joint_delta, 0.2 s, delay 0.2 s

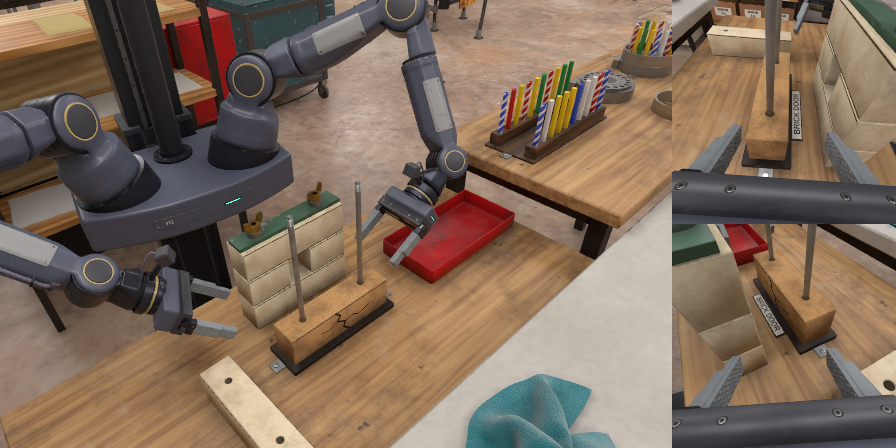R joints 46 64 38 117 11 8 -116, 423 -62 101, 21 78 -58, 97 -25 2, 90. L joints 47 52 13 93 29 58 -141, 443 253 114, 12 -85 -51, -99 -15 0, 90. Torso joints 530. Base. Camera 1056 -185 734, -70 39 -60, 52 85 -5

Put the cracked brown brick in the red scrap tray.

R578570578546509297523500 L471530520484518474519500 B500500500
